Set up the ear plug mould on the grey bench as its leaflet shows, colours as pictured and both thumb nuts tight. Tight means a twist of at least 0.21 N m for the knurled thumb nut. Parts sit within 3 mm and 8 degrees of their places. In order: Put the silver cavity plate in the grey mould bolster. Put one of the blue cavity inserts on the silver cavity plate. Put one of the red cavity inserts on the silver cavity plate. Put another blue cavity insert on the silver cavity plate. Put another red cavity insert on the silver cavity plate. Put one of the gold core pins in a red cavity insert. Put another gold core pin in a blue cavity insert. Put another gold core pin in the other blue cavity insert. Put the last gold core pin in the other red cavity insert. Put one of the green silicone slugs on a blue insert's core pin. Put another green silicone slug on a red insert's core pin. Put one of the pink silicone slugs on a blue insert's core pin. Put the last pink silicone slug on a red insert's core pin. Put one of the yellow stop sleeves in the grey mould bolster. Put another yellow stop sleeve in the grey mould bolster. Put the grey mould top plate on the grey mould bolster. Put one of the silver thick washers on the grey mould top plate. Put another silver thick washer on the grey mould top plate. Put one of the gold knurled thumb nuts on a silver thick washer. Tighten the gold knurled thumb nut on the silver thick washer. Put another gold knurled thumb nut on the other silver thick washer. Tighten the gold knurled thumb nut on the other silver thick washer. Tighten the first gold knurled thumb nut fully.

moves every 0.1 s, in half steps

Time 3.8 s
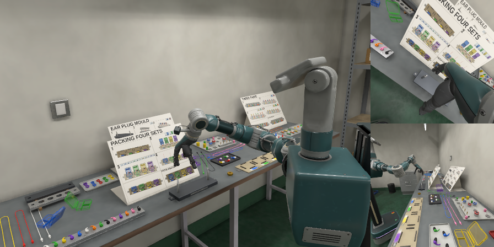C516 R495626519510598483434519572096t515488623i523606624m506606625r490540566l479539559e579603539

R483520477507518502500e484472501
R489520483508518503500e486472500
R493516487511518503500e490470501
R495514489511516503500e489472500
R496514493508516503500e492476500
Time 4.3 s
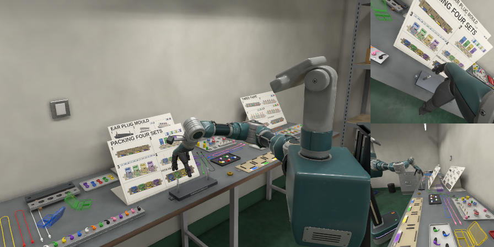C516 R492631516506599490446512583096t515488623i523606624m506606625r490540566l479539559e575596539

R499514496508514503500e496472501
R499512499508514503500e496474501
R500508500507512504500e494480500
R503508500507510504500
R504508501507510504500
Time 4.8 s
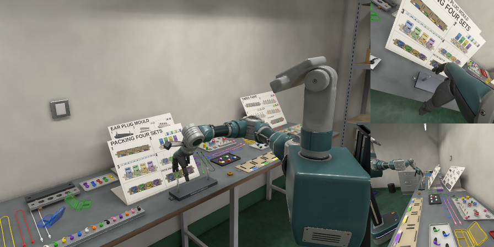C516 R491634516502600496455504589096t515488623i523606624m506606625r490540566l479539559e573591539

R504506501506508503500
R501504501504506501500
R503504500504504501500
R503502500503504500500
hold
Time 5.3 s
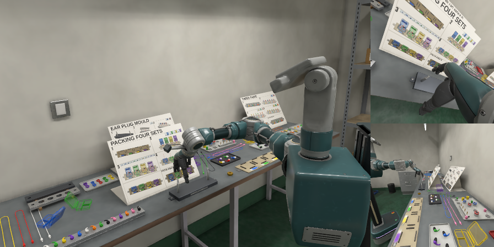C516 R492635517500600500460500592096t515488623i523606624m506606625r490540566l479539559e572592538

hold
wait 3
R501496496
hold
Re507464502
hold
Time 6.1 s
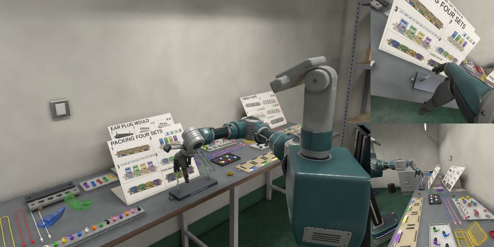C516 R492635517501600500460501592096t515488623i523606624m506606625r490540566l479539559e572589538

hold
hold
B502500501
B508502504
B517503508
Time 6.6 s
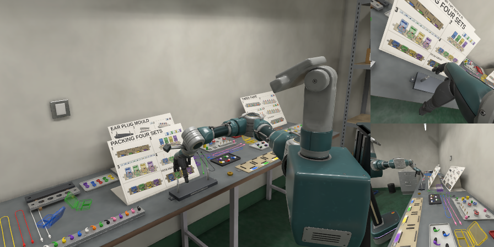C516 R491635517500600500460500592096t515488623i523606624m506606625r490540566l479539559e571587538

B526505513
B534506517
B540508520
B545509522
B550511524
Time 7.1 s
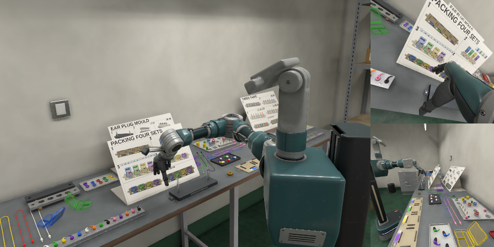C516 R467635511500600500454500589096t515488623i523606624m506606625r490540566l479539559e546587538

B554512526
B557512528
B558512529
B559512529
B558512529
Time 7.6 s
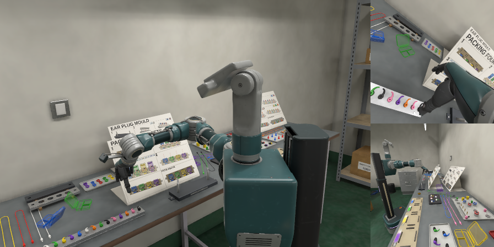C516 R428635499501600500446500584096t515488623i523606624m506606625r490540566l479539559e505587533

B556512528
B553511527
B549510524
B544509521
B537508518
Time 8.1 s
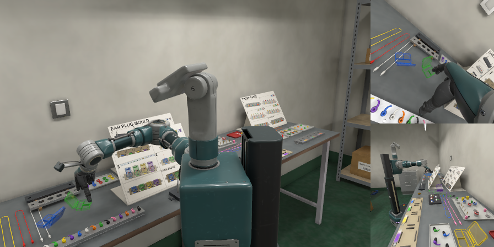C516 R394635484501600500439500579096t515488623i523606624m506606625r490540566l479539559e467587525

B530506515
B523504512
B515503507
hold
hold
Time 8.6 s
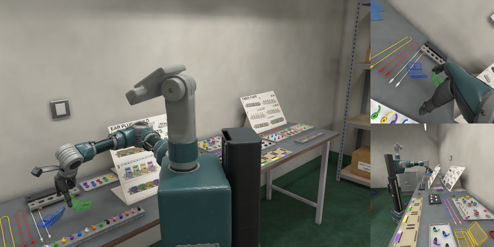C516 R381635478501600500436500577096t515488623i523606624m506606625r490540566l479539559e453587521

hold
hold
hold
hold
hold
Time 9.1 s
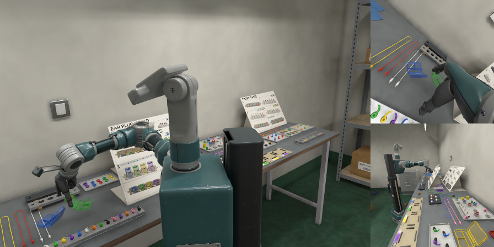C516 R382635478501600500436500577096t515488623i523606624m506606625r490540566l479539559e453587521

hold
R486500521t500502501i500495501m500498500
R465500545t500507501i500489501m500492500
R445502572t500511501i501486501m500488500
R435502586t500513501i501488500m500488500
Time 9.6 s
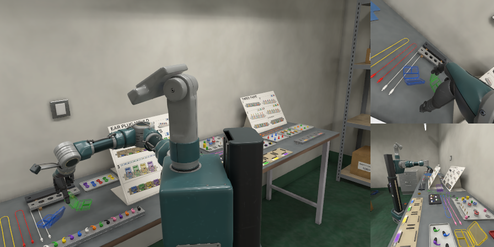C516 R375636486501600500436501577087t515495624i523594626m506599625r490540566l479539559e454588522

R429504594t500512500i500496500m500488500
R427502597t500505500i500496500m500495500
R427502597t500504500m500495500e486498491
R427502597t500508500i500495500m500497500r500500499l500500499e476494485
R426506595t500502500i500499500m500498500l500500501
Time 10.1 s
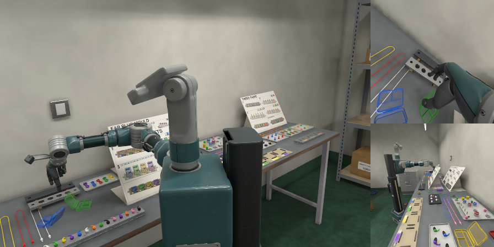C516 R356637511501600500436501577065t515507625i524586626m506587625r490540566l479539559e451588520

R428518592t500507500i500497500m500496500l500500499
R445548572t500497500i500501500m501500500l500500501
R465576545m500501500
R483580520m500502500r500500501
R496564505
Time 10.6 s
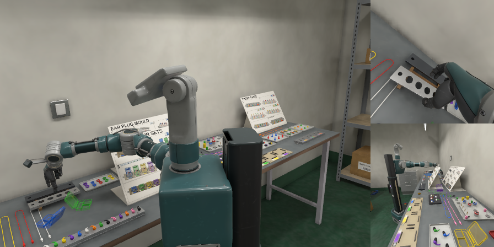C516 R343651527501600500436501577064t515507625i524586626m506587625r490540566l479539560e443593514

R501534497
R503512496
hold
hold
hold
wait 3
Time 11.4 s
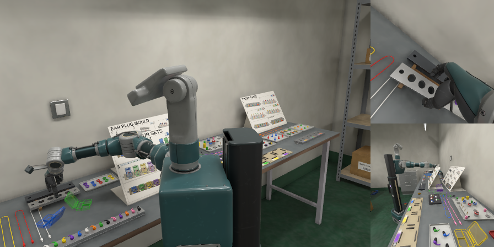C516 R343655527500600500436500577064t515507625i524586626m506587625r490540566l479539560e443595514

R504514498501502502500
R504530500
R504534500
R502522499
R501510497
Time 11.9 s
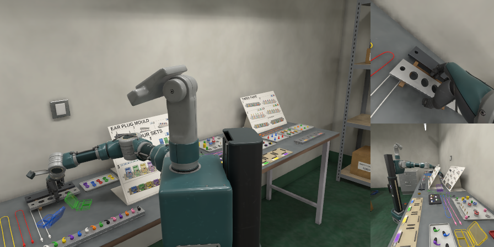C516 R344662527500600500437500577064t515507625i524586626m506587625r490540566l479539560e443598514

hold
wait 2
Rt500505500i500496500m500495500
hold
Ri500496500m500495500
Rt500504500i500495500m500495500
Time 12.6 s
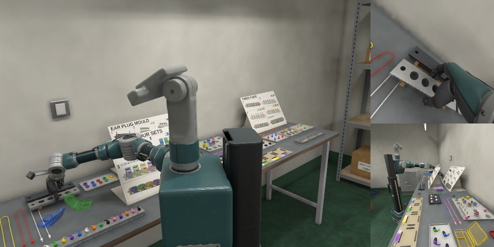C516 R343662527500600500437500577056t515511625i524583626m506582625r490540566l479539560e443598514

Rt500504500i500495500m500495500
Rt500504500i500495500m500498500
Rt500504500i500501500m500501500
Rt500504500i500501500m500501500
Rt500511498i499493499m500493498r500500498l500500499
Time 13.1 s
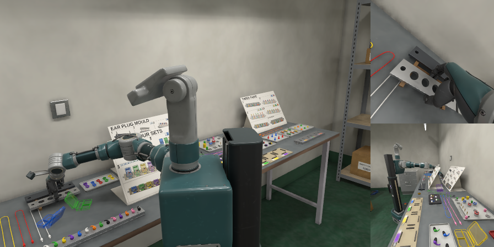C516 R344662527500600500437499577048t515516624i524580626m506580625r490540566l479539560e443598514

Rt502523495i499484497m500485496r500500497l501500497
Rt503533490i498479496m499480494
Rr500500497l501501497
R504490498t503534490i498480496m499481495r500500497l501500497e499492498
R504476498t503534490
R504454498r500500497l500500498
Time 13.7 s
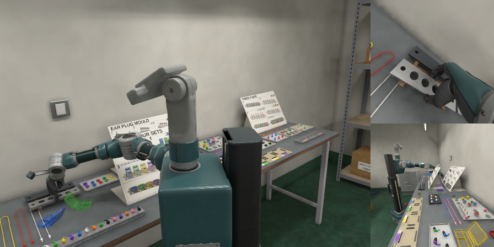C516 R344661527500600500437500577045t515517624i523578625m506578625r490540561l479539555e443596514

R503432496
R504406495t503536489r500501497l500500498
R505390493
R508392473r500501498l500501498
R516412440e500470500
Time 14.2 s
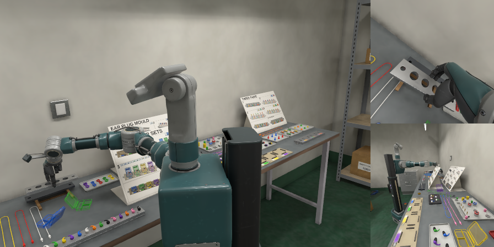C516 R344640525500600500437499577045t515517624i523577625m506577625r490541558l479540553e445590516

R521442410500502500500e498474496
R526468394r499501499l500501499e495488496
R528490386e488496490
R527494384e485494488
R527496384t502536489r500501499e477500483
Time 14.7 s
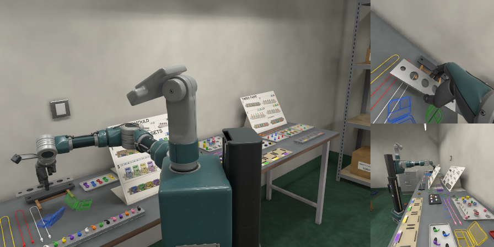C516 R350634500499600501437499578045t515516625i523577625m506577625r490542557l478541551e444586515

R527494384e473500478
R527496384e467498472
R527494384499502498500e465498468
R526492387e459496461
R528494386e456498455
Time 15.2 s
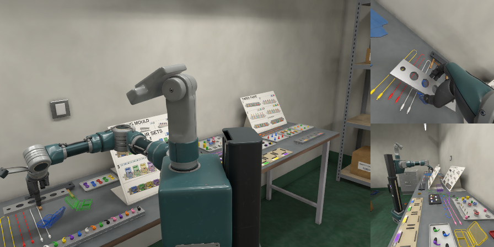C516 R357634472500600500438500579045t515517624i523577625m506577625r490543556l478541551e436586507

R528494386500500500500e457496453
R527494384e457494448
R526494387500502500500e456494442
R528494386e453490432
R527494389e457466427
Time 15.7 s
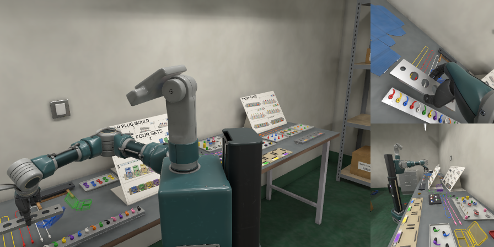C516 R363634443500600500439500579045t515517624i523577625m506577625r490543556l478541551e424584493

R526494391e465444426
R523494407e474446428
R518492427e481462442
R513492455e489476463
Re495488482
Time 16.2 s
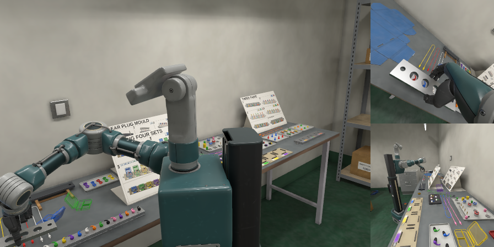C516 R368634422500600500439500579045t515516625i523577625m506577625r490543556l478541551e418574477

hold
R502494499
hold
hold
hold
B499499500
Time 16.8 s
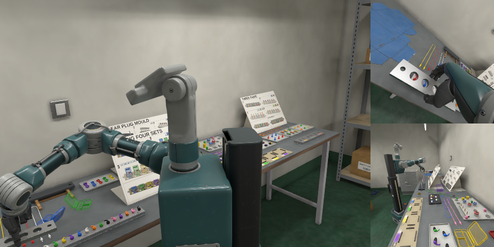C516 R368634422500600500439500579045t515516624i523577625m506577625r490543556l478541551e418574477

B495496500
B490492500
B485488500
B480483500
B475479501
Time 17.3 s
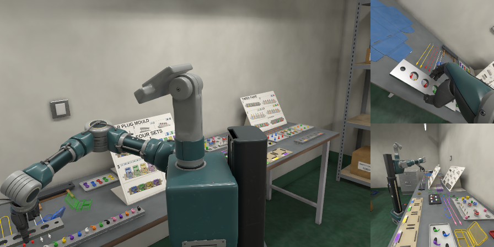C516 R374634426500600500439500579045t515516624i523577625m506577625r490543556l478541551e423573482

B470475501
B466472501
B462468501
B458465501
B455462501
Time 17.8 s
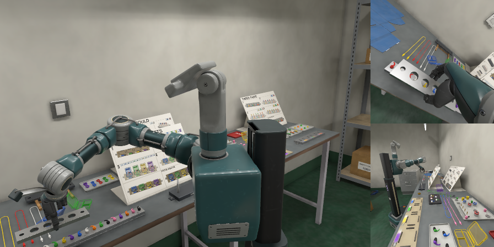C516 R391634441500600500439500579045t515516624i523577625m506577625r490543556l478541551e440573497

B451459501
B448456501
B446454501
B444453501
B442452501
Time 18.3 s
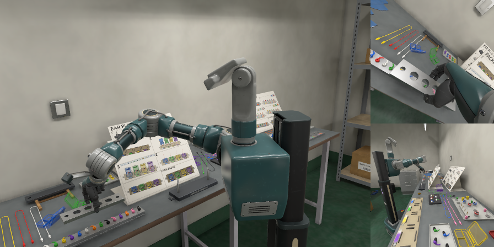C516 R417634463500600500438500579045t515516624i523577625m506577625r490543556l478541551e466574519

B440450502
B440449502
B440449502
B440450501
B440450501
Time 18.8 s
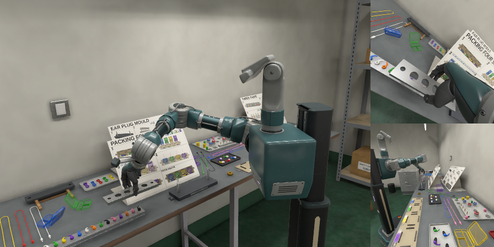C516 R446634489500600500438500578045t515516624i523577625m506577625r490543556l478541551e495574545

B441451501
B443452501
B444454501
B447455501
B449457501
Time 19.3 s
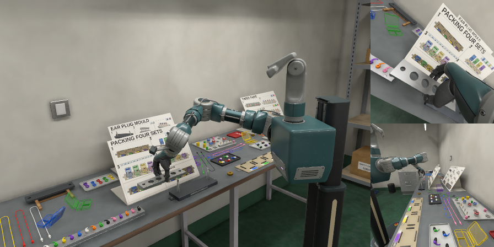C516 R474634514500600500438500578045t515516624i523577625m506577625r490543556l478541551e523574570

B453460501
B456463501
B460467501
B464470501
B468474501
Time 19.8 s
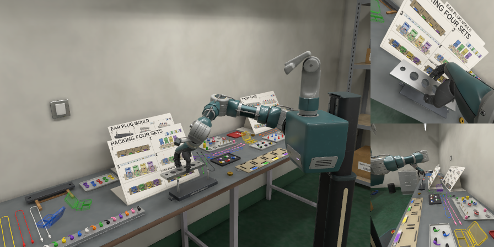C516 R495634532500600500437500578045t515516624i523577625m506577625r490543556l478541551e543574588

B473477501
B478481501
B483485500
B487490500
B492494500
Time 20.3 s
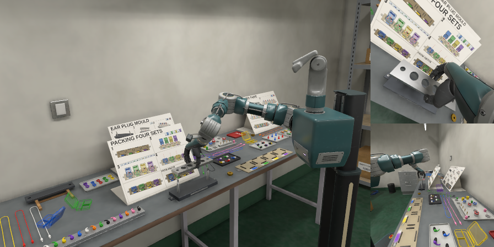C516 R505634542500600500437500578045t515516624i523577625m506577625r490543556l478541551e554574598

hold
hold
hold
hold
hold
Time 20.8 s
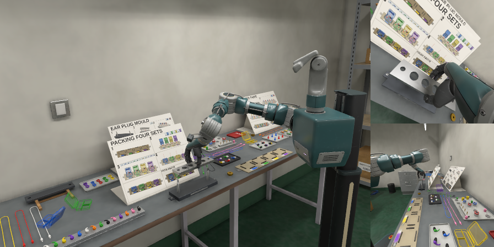C516 R506634542500600500437500578045t515516624i523577625m506577625r490543556l478541551e554574598

hold
hold
hold
R503508496500502500500
R503522496500504500500
R503530496
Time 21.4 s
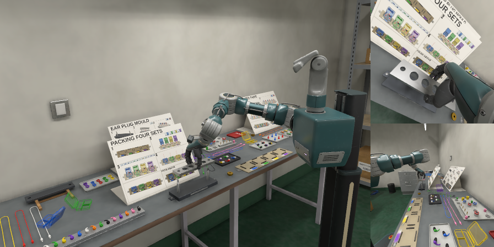C516 R506637542500600500438500579045t515516624i523577625m506577625r490543556l478541551e554575598

R501522497
R504510498
hold
hold
hold
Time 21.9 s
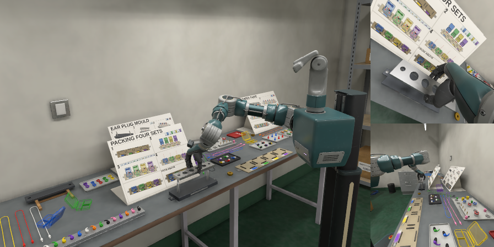C516 R507641542500600500439500579045t515516624i523577625m506577625r490543556l478541551e553577598

hold
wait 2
R499502498500502500500
R498510496
R499514498
R501510497
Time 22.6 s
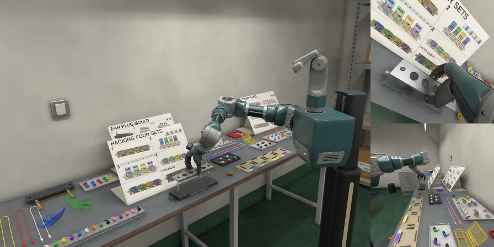C516 R506643542500600500439500580045t515516624i523577625m506577625r490543556l478541551e553579597

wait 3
R503498496
hold
R502498495
hold
R501498493
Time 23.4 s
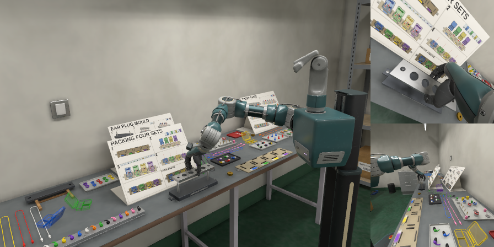C516 R506643541500600500439500580045t514517624i523577625m506577625r490543556l478541551e553579597

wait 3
R502498499
R500498500
R499498503
R500498504
R500498504
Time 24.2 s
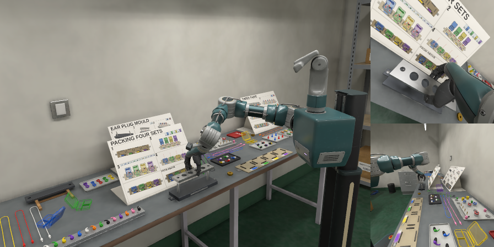C516 R505643541500600500439500579045t514516624i523577625m506577625r490543556l478541551e553579597

R503498505
hold
hold
hold
hold
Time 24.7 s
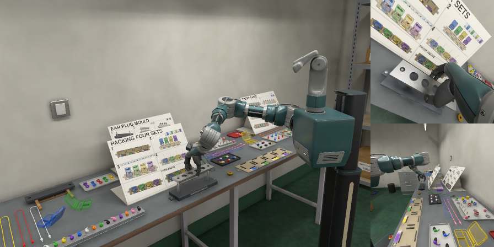C516 R505644542500600500439500579045t514516624i523577625m506577625r490543556l478541551e553580598

hold
R503502496
R504512496
R504520496t504536489i499482497e496510493
R504522496e496510493
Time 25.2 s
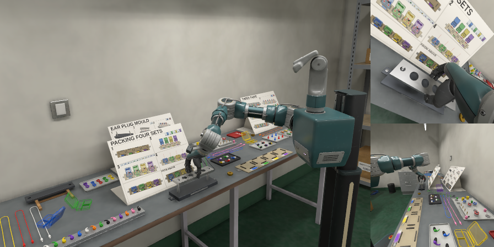C516 R506648542500600500439500580045t515517624i524577625m506578625r490543556l478541551e553581597

R504528496e496512491
R503534496
R503550496
R503564496
R504558498
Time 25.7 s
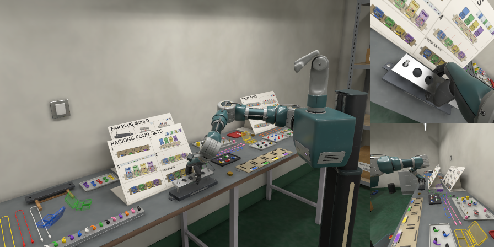C516 R506657542501600500439500580031t515525623i524574625m506567622r490543556l478541551e552585596

R502524499t503532489i497477495m500489498
R504502500
R504500498
hold
Rt502532489i499481496
